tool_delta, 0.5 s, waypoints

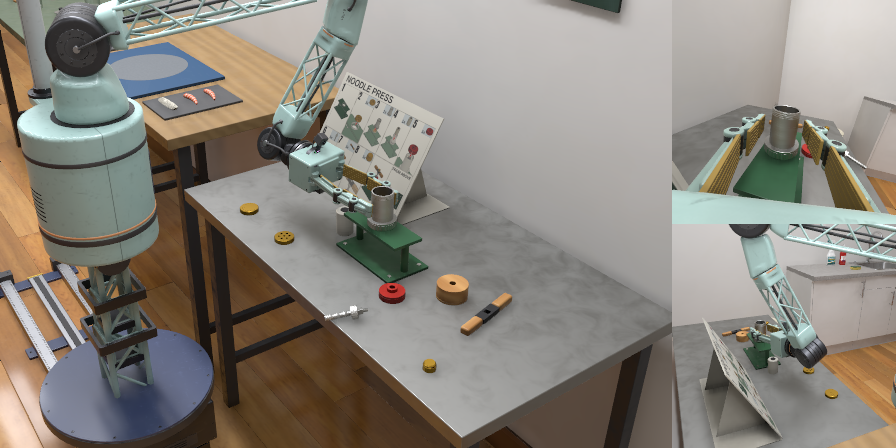R 88 885 1639, 71 11 -70, -70 0 -71, 76. Camera 1030, 0 50 87, 100 1 0

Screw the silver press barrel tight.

R515500504496440520500
